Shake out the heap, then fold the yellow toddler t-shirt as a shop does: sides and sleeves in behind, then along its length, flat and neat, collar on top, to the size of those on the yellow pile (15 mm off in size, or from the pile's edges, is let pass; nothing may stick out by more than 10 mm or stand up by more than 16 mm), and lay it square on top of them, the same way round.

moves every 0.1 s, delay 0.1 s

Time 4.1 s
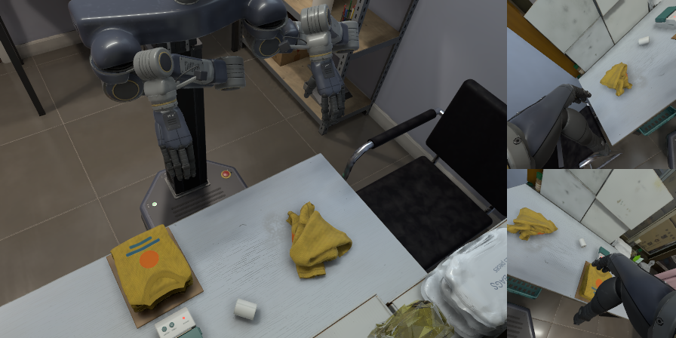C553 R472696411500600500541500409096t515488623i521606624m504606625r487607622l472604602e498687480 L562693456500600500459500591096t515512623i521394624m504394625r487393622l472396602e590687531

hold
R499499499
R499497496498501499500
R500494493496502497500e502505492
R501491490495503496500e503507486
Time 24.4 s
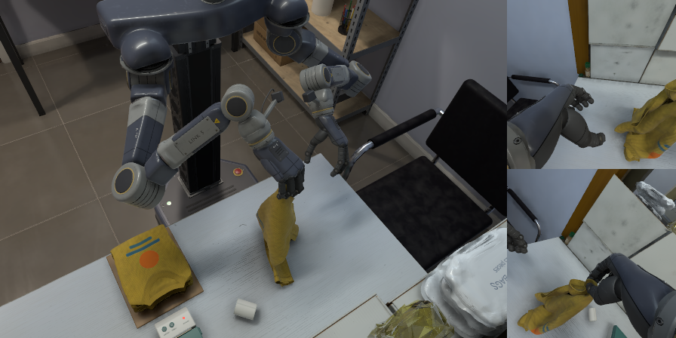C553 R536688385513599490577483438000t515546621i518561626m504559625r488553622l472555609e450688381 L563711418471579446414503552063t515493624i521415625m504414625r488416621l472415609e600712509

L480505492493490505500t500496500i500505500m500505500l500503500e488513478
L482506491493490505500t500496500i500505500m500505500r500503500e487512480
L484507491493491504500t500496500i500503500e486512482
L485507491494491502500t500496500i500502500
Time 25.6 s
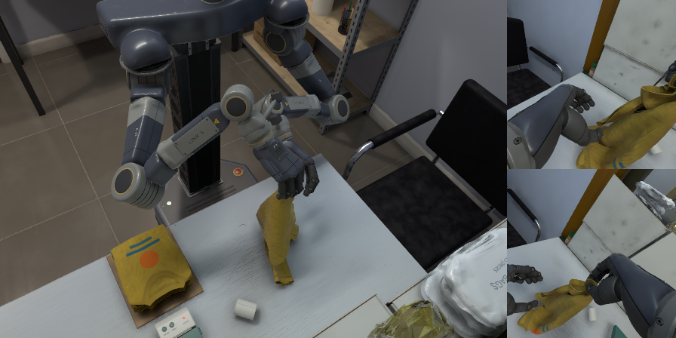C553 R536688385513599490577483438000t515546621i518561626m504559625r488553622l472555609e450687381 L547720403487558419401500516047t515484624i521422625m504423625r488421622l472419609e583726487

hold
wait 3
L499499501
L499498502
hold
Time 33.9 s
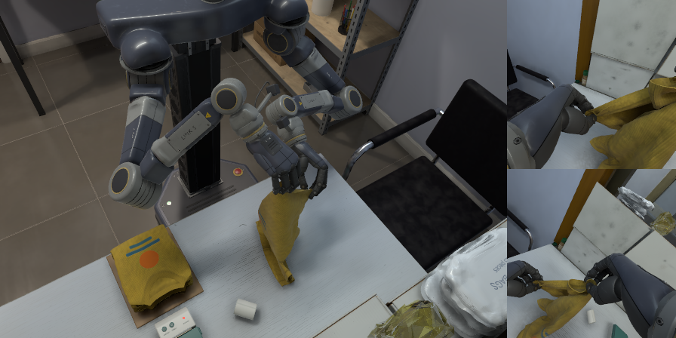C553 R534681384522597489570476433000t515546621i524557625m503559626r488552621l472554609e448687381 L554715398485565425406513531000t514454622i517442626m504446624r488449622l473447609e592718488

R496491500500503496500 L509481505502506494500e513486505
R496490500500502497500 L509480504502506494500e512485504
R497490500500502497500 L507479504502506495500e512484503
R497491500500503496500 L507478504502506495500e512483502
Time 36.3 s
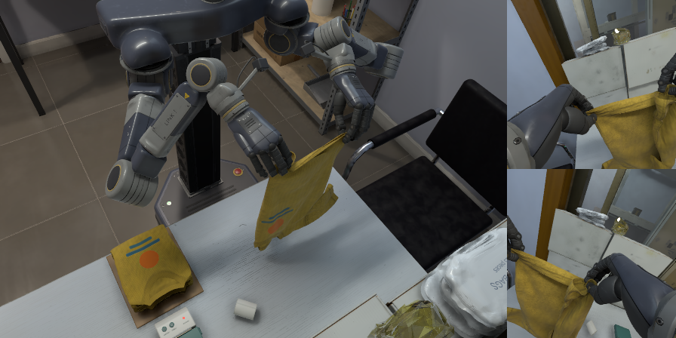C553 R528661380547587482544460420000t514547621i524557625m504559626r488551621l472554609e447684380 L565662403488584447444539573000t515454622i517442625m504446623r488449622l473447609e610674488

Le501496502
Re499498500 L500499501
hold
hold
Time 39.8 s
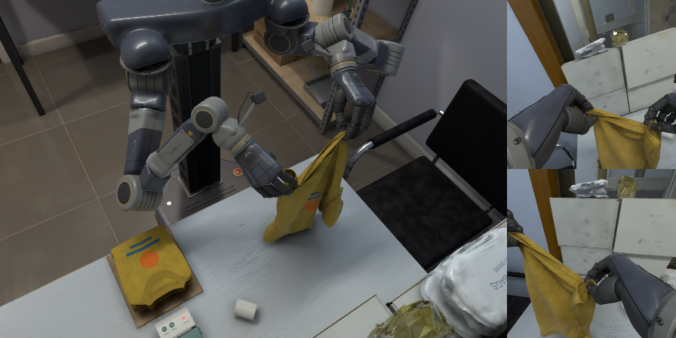C553 R537685386566575506535477409000t514547621i524557625m504559626r488551621l472554609e445714393 L565661403488584447446539574000t515454622i517442625m504446623r488449622l473447609e610672488

R514517509508501494500e503517515
R513515508507500495500
R511511507506500496500
R509508506505500496500t505521489
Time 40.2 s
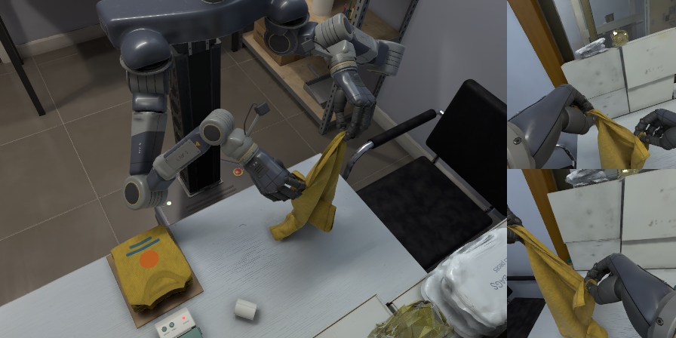C553 R543692390573567515532485406000t514547621i524556625m504559626r488551621l472554609e446722400 L565661403488584447446539574000t515454622i517442625m504446623r488449622l473447609e610672488

R505504504t504514494i497488495m500492496r500503501l500502500
Rt502499500i497497498m500497498r500507501l500506500
Rt501488503i498503500m500501499r500508500l500507500
R499500500501501500500t501485504i498504500m500501499r500507500l500507500
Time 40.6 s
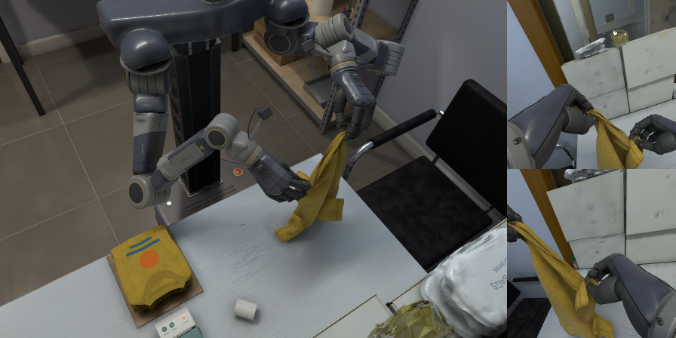C553 R546695391575563518532489406000t514547621i523557625m504559626r488554622l472556609e447725403 L565661403488584447446539574000t515454622i517442625m504446623r488449622l473447609e610672488

Rt501487503m500502500
R499499501500500500500t500491501i499505500m500504500r500505500l501505500
Rt500493500i500506500m500507500r500507500l501507500
Rt500496500
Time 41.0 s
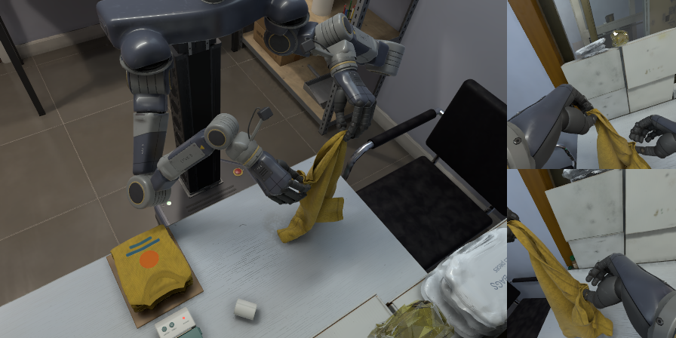C553 R546695391575563518531489406016t515531624i521562625m504561625r488562622l472564609e447725403 L565660403488584447446539574000t515454622i517442625m504446623r488449622l473447609e610672488

Rr500503500
Rt500497500i500504500m500503500r500503500l500504500
Rt500494500i500507500m500506500r500506500l500507500
hold
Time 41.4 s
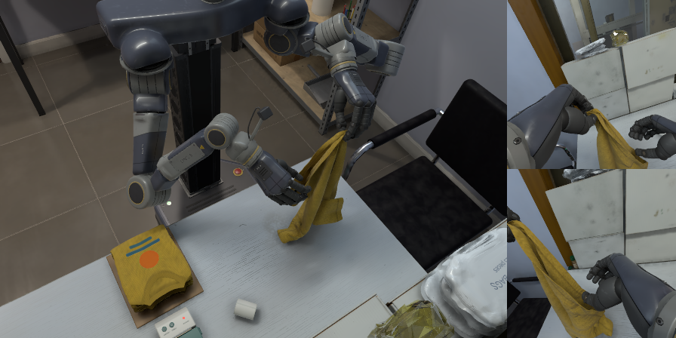C553 R546695391575563518531489406026t515526624i521567625m504568625r488568622l473570609e447725403 L565660403488584447446539574000t515454622i517442625m504446623r488449622l473447609e610672488

Ri500503500
hold
hold
Rt500496500i500504500m500504500r500504500l500503500
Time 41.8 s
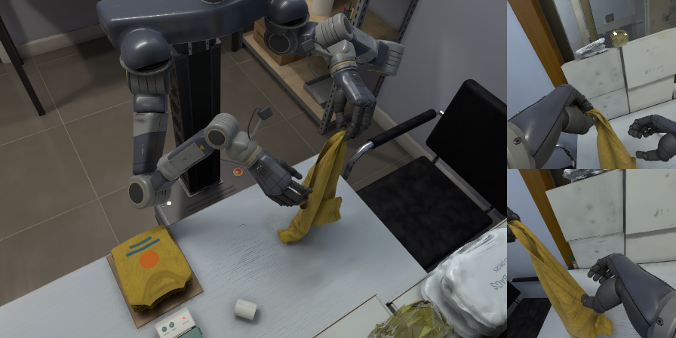C553 R546695391575563518531489406037t515521624i521573625m504573625r488573622l473576609e447725403 L565661403488584447446539574000t515454622i517442625m504446623r488449622l473447609e610672488

Rt500495500i500505500m500505500r500505500l500504500
hold
Rl500502500
R498499500
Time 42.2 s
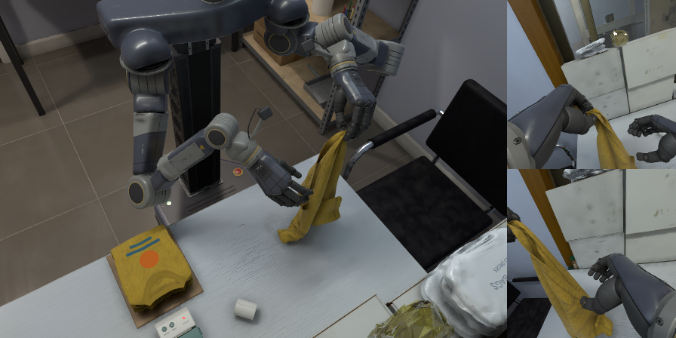C553 R546695391575563518531489406046t515517624i521578625m504577625r488578622l473580609e447725403 L565661403488584447446539574000t515454622i517442625m504446623r488449622l473447609e610672488

R495497500
R490494499
R486493497
R483494496
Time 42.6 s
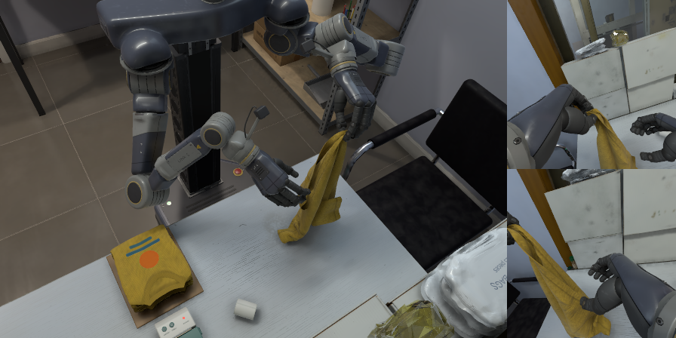C553 R543693391575563518531489406046t515516624i521578625m504578625r488578622l473580609e446725403 L565661403488584447446539574000t515454622i517442625m504446623r488449622l473447609e610672488

R479498495
R477502495e482506509
R477505494
R478508494
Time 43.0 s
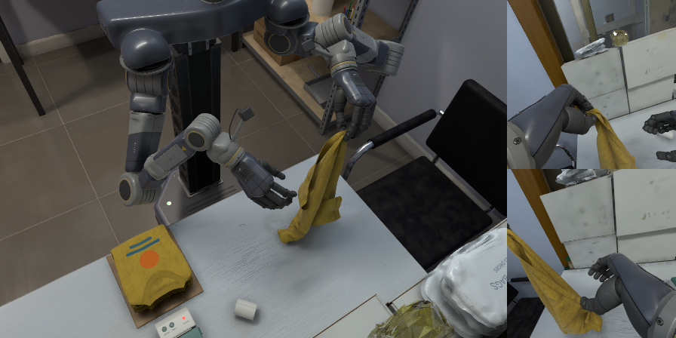C553 R534693388576563518531489406046t515516624i521578625m504578625r488578622l473580609e440726405 L565660403488584447446539574000t515454622i517442625m504446623r488449622l473447609e610672488

R481509494
R485509495
R491505498
hold
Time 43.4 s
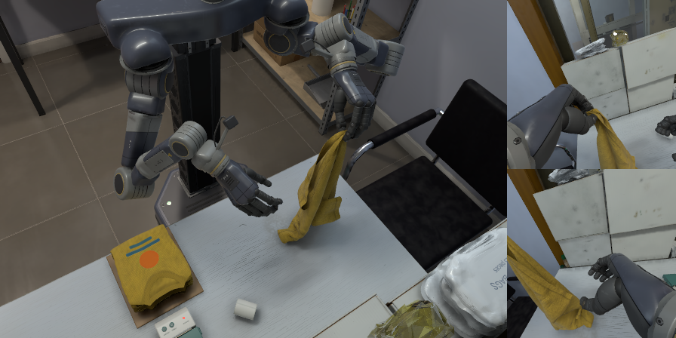C553 R527697385576563518531489406046t515516624i521578625m504578625r488578622l473580609e434731413 L565661403488584447446539574000t515454622i517442625m504446623r488449622l473447609e610672488

hold
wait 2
R503500496500497500500
R506501492501495500500
R507501490502494499500
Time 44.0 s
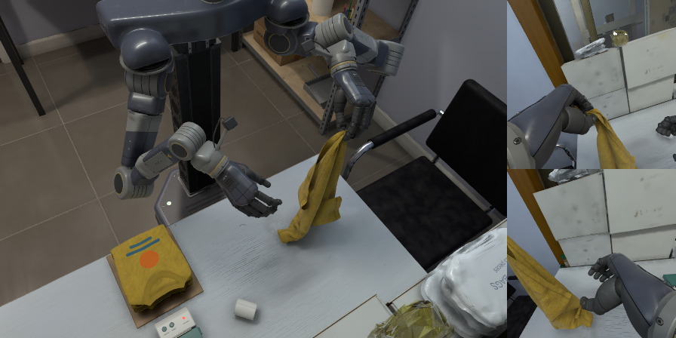C553 R527697384575563519533489406046t515516624i521578625m504578625r488578622l473580609e434731413 L565660403488584447446539574000t515454622i517442625m504446623r488449622l473447609e610672488

R507501489502493499500i500499500
R508502489501491499500
R509502490501490499500t500501500i500500501r500499500l500499500
R510503490502490499500i500499500m500499500e500491488
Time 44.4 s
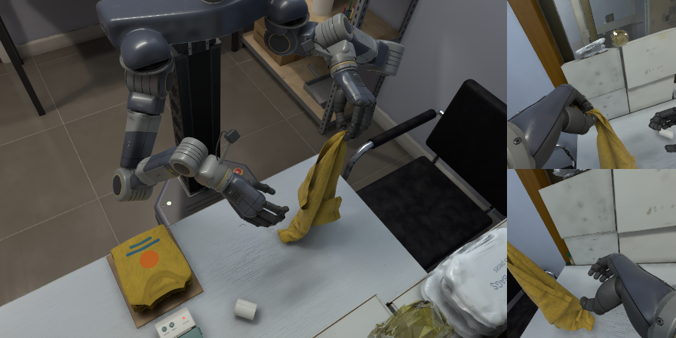C553 R531698380573562530544492410046t515516624i521577625m504578625r488578622l473580609e434729409 L565661403488584447446539574000t515454622i517442625m504446623r488449622l473447609e610672488

R511504491503490499500m501500500
R511505492503489499500m500499500
R511505493502488499500m500500501
R511506495502488499500m500499500
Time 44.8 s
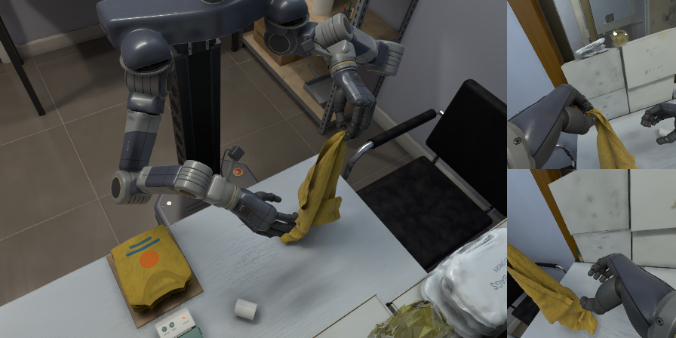C553 R536700376567560544558495419045t515517624i521576625m504577625r488577622l473579609e436725404 L565661403488584447446539574000t515454622i517442625m504446623r488449622l473447609e610672488

R511507496503487498500t500501500m501500500r500499500l500499500
R511507497503487498500m500499500
R510508499503487499500
R510509501503487499500i500499500
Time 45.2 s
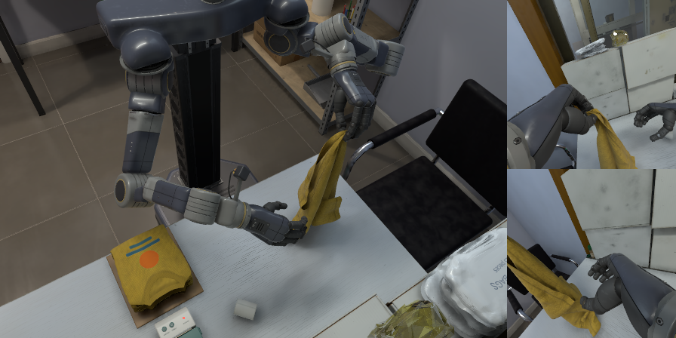C553 R540703374560556557571496430044t515517624i521576625m504577625r488577622l473579609e440721400 L565660403488584447446539574000t515454622i517442625m504446623r488449622l473447609e610672488

R510509502503487499500i500499500l500499500
R510509502502487499500m500499500
R510509503502487499500t500501500r500499500
R510509504503487499500
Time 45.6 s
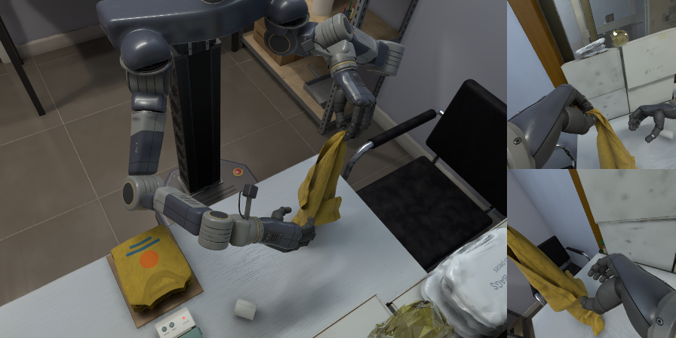C553 R545707375545552572585498448043t515518624i521575625m504576625r488576622l473578609e446718396 L565661403488584447446539574000t515454622i517442625m504446623r488449622l473447609e610672488

R509509506503488499500r500499500l500499500
R506509510502489500500t500505500i500497500m500498500
R504510514502489500500t500501500i500500501m500499500r500499500
R504511517502490500500i500499500
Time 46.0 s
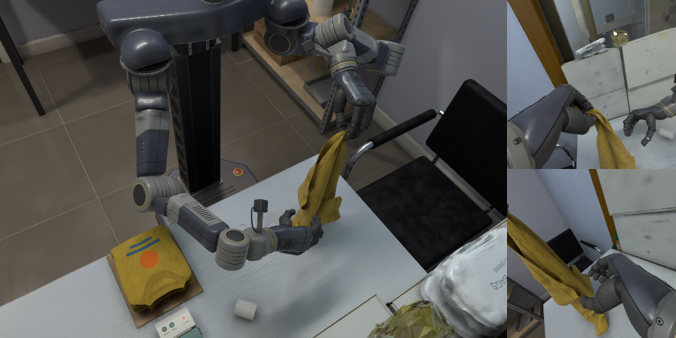C553 R549711378531549582594499465040t515520624i521575625m504575625r488575622l472577609e454714394 L565661403488584447446539574000t515454622i517442625m504446623r488449622l473447609e610672488

R504511518501492501500e506499500
R504510519
R504509519500499500500
R503509519
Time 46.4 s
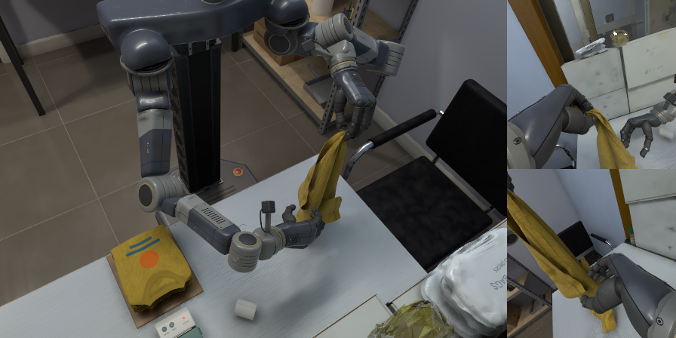C553 R550716386521547586597500476039t515520624i521574625m504574625r488575622l472577609e456715395 L565661403488584447446539574000t515454622i517442625m504446623r488449622l473447609e610672488

R503508517
R501505510
hold
hold
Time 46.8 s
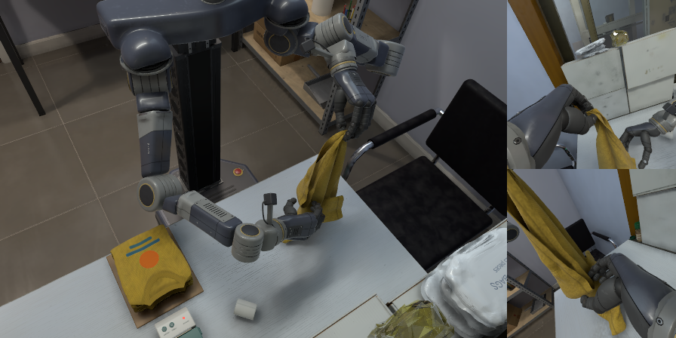C553 R552720392521547586597500476039t515520624i521573625m504574625r488575622l472577609e456719398 L565660403488584447446539574000t515454622i517442625m504446623r488449622l473447609e610672488

hold
hold
hold
R500499501t500501500m500499500r500499500l500499500
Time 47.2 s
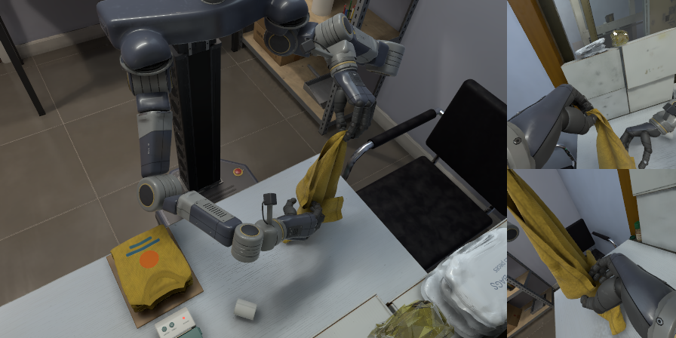C553 R552720392521547586597500476039t515520624i521573625m504574625r488575622l472577609e455719398 L565661403488584447446539574000t515454622i517442625m504446623r488449622l473447609e610672488

Rt500503500i500499500r500494500l500494500
Rt501510498i500495499m500497499l500494500
Rt500504500i500498500m500499500r500495500l500495500
Rt501509498i500495499m500497499r500497500l500497500
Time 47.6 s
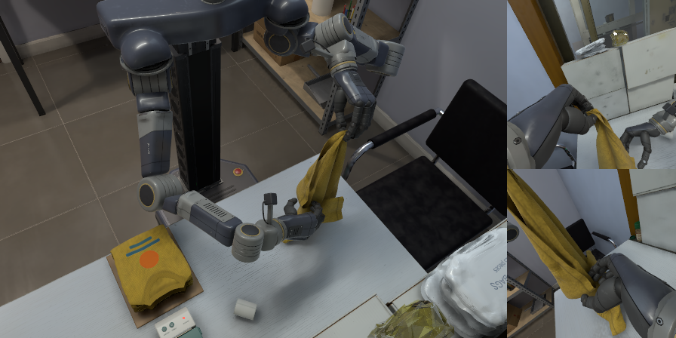C553 R552720392521547586597500476034t515523624i521572625m504573625r488570622l472572609e456719398 L565661403488584447446539574000t515454622i517442625m504446623r488449622l473447609e610672488

Rt500498500i500501500m500500501
Rt501509498i500495499m500497499r500498500l500498500
Rt501517495i500491498m500495498
Rt502520494i500489498m500494498
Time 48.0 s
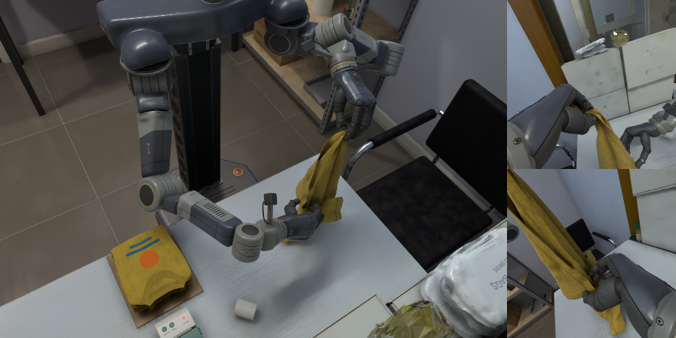C553 R552720392521547586597500476022t516532622i521567624m504570625r488567622l472569609e456719398 L565661403488584447446539574000t515454622i517442625m504446623r488449622l473447609e610672488

Rt502520492i499488497m500493498r500498500l500498500
Rt501511496m500494499r500497500l500497500
Rt501512495i500490497m500494499r500496500l500496500
Rt501510496i500490497m500496500r500496500l500496500
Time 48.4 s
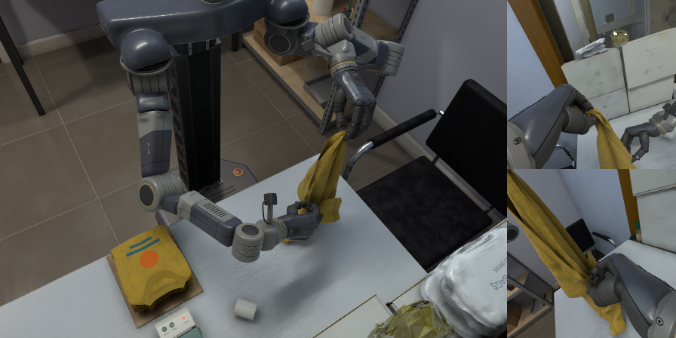C553 R552720392521547586597500476000t517547618i520560623m504562622r488564622l472566609e456719398 L565661403488584447446539574000t515454622i517442625m504446623r488449622l473447609e610672488

Rt502513494i500487496m500495500r500496500l500496500
Rt502513494r500497500l500497500
Rt502515493i499485495m500495499r500497500l500497500
Rr500497500l501497500
Rt502516492i499484494m500495498
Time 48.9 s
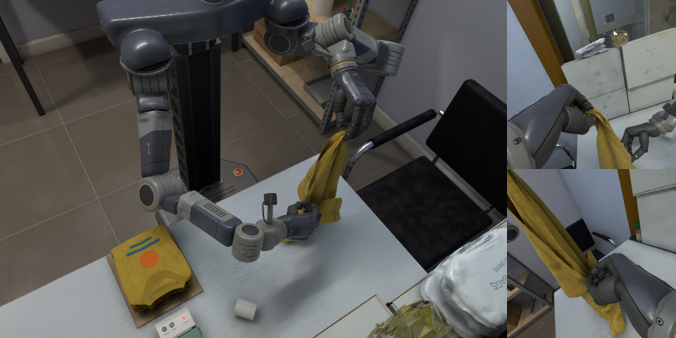C553 R552720392521547586597500476000t517549619i521560624m504558623r488558622l472560609e456719398 L565661403488584447446539574000t515454622i517442625m504446623r488449622l473447609e610672488

Ri499483494m501495498r500498500l500498500
Rt502516492r500498500l500498500
Rt502517491m501495498
Ri499482493m500494498
Rr500499500l500499500
hold
Rt503518491r500499500l500499500
hold
Ri500481493m501494498
Rt503519490r500499500l500499500
Rm500493497
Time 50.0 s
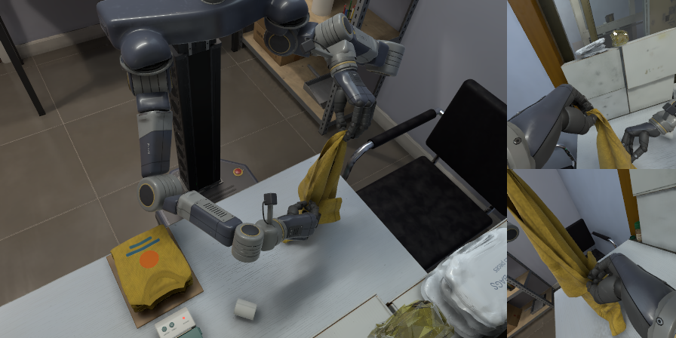C553 R552720392521547586597500476000t517549620i521560625m504557624r488554622l472556609e456719398 L565661403488584447446539574000t515454622i517442625m504446623r488449622l473447609e610672488

Ri498481492m500493497r500499500l500499500
hold
R497498500499501500500l500499500
R493495498498503500500 L500498502
R489493496497504500500r500499500 L501498502
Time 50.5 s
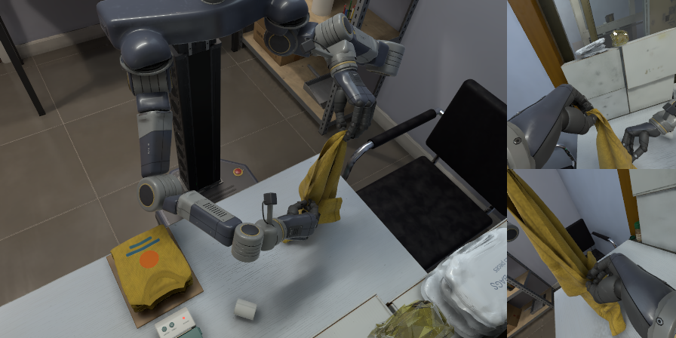C553 R551719392521548585597500476000t518549620i523559626m504555624r488553622l472555609e455719398 L565661403488584447446539574000t515454622i517442625m504446623r488449622l473447609e610672488

R487492495495505501500 L501498502
R487490495495506501500 L501497502
R486488494495507501500 L502497503
R485486494494508501500 L503497503
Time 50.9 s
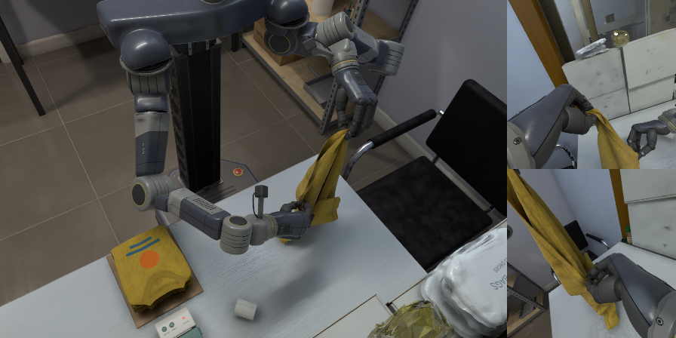C553 R547716390527553580595499468000t518549620i523559626m504555624r488552622l472554609e450721399 L566660403488584447446539574000t515454622i517442625m504446623r488449622l473447609e610672488

R484485494493508501500 L503497503
R483483494493508501500i497480492 L502496503
R483481493493509501500e484496498 L503496503
R483479493492509501500e484494497 L503496503
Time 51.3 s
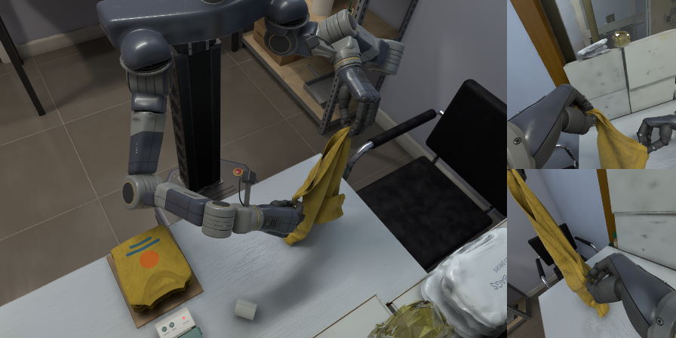C553 R540710386536561570590497457000t518549620i523559626m504555624r488552622l472554609e444721399 L567659404488584447446539574000t515454622i517442625m504446623r488449622l473447609e610672489

R483477494492509501500t502520489e486493497 L503496503
R484476494492510501500 L503496504
R485475495491510501500 L503496504
R485473495491510501500m500494497 L504496504
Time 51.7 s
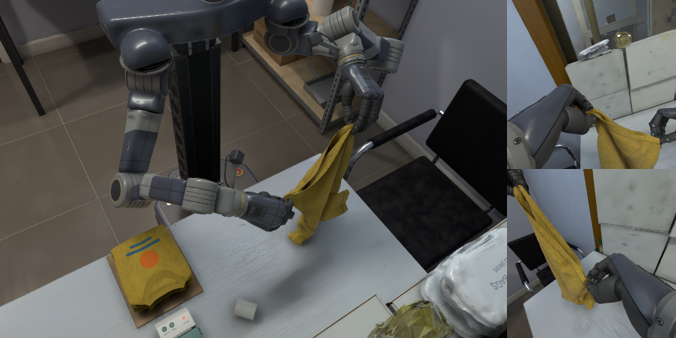C553 R533701382545570556583492444000t517549620i522560626m504555624r488552622l472554609e437718398 L569657405488584447446539574000t515454622i517442625m504446623r488449622l473447609e611671491

R486471496491511501500 L504496503
R487471497491511501500 L503496503
R489470497492510502500 L503496504
R490469498492510502500e494475485 L504496504
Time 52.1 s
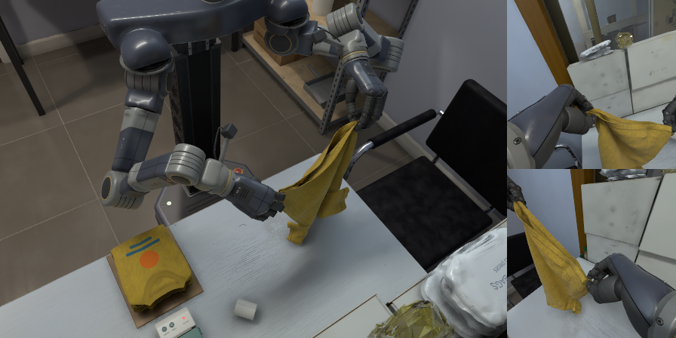C553 R528690379551576540574485434000t517549620i522560626m504555624r488552622l472554609e433713395 L570656406488584447446539574000t515454622i517442625m504446623r488449622l473447609e611672492

R492469499491510501500 L504496503
R493470500492510501500 L503496503
R495471501492510501500 L503496504
R496472502492509501500 L503497504
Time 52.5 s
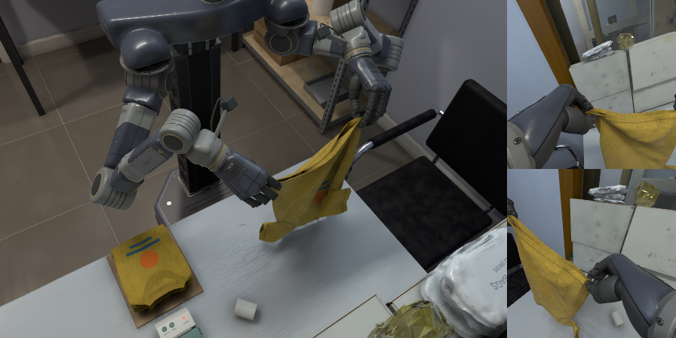C553 R524676377554582519562477425000t517549620i522560626m504555624r488552622l472554609e431702388 L572654407488584447446539574000t515454622i517442625m504446623r488449622l473447609e611672493

R497472502493508501500 L503497503
R498473502494508501500 L503497503
R499476503494508501500e503472491 L502497503
R500478503494507501500e503472493 L502497503
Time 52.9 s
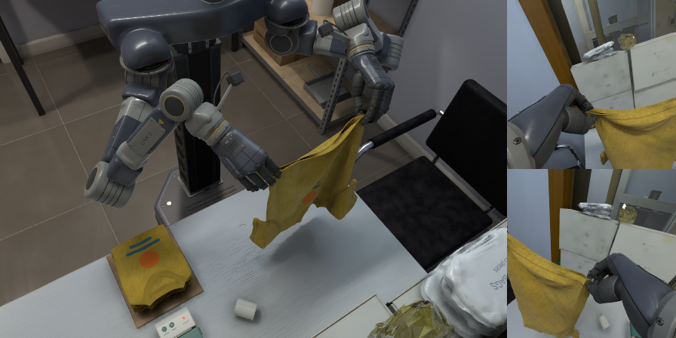C553 R523664377554584503552469420000t517549620i522560626m504555624r488552622l472554609e433690383 L574653408488584447446539574000t515454622i517442625m504446623r488449622l473447609e612672494

R501479503494506501500 L501497502
R501482503495506500500 L501497502
R501484503496505500500 L501498502
R500489503497503501500 L501498502
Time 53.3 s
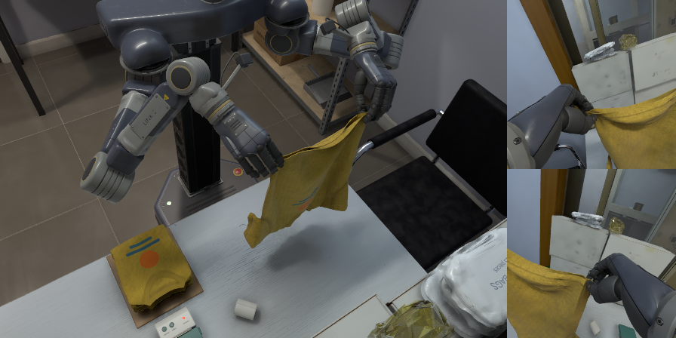C553 R523655377553584490544463418000t517549620i522560626m504555624r488552622l472554609e435678381 L575652409488584447446539574000t515454622i517442625m504446623r488449622l473447609e612671495

hold
R499499501
hold
hold
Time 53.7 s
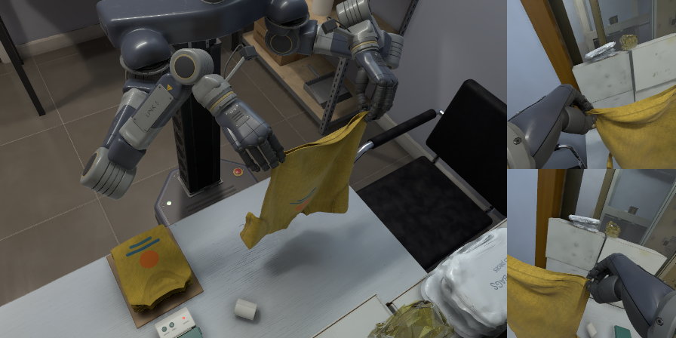C553 R524652378552584486542461418000t517549620i522560626m504555624r488552622l472554609e436674380 L575652409488584447446539574000t515454622i517442625m504446623r488449622l473447609e612671495

hold
hold
hold
hold
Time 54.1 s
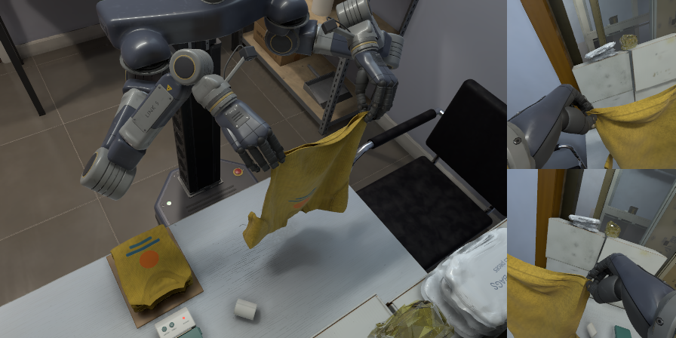C553 R524652378552584487542461418000t517549620i522560626m504555624r488552622l472554609e436675380 L575652409488584447446539574000t515454622i517442625m504446623r488449622l473447609e612671495

hold
hold
hold
hold
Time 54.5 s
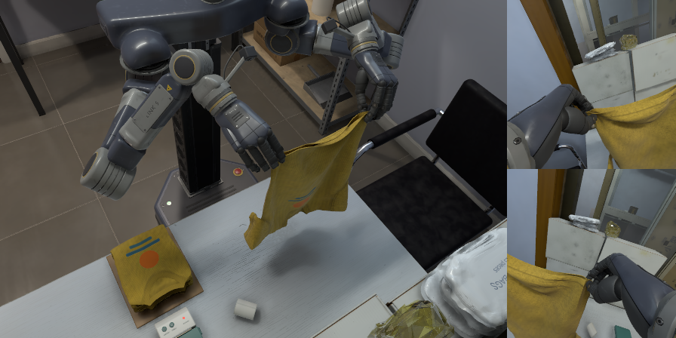C553 R524652378552584487542461418000t517549620i522560626m504555624r488552622l472554609e436675380 L575652409488584447446539574000t515454622i517442625m504446623r488449622l473447609e612671495

hold
hold
hold
hold
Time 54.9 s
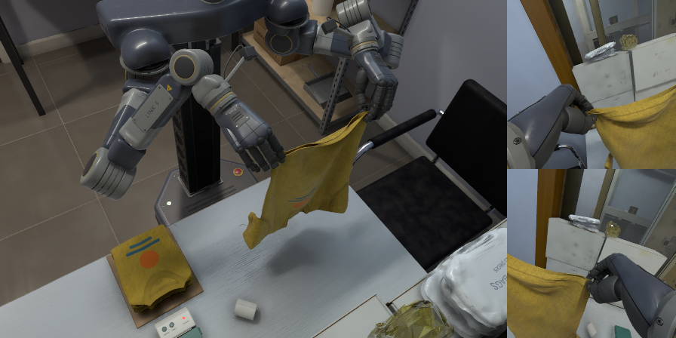C553 R524652378552584487542461418000t517549620i522560626m504555624r488552622l472554609e436675380 L575652409488584447446539574000t515454622i517442625m504446623r488449622l473447609e612671495

hold
hold
hold
hold
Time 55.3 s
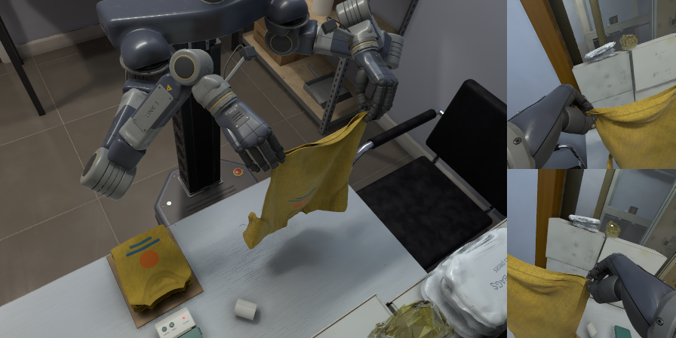C553 R524652378552584487542461418000t517549620i522560626m504555624r488552622l472554609e436675380 L575652409488584447446539574000t515454622i517442625m504446623r488449622l473447609e612671495

hold
hold
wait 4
R494494504500501499500 L496495505500500499500
R489489506 L493489509
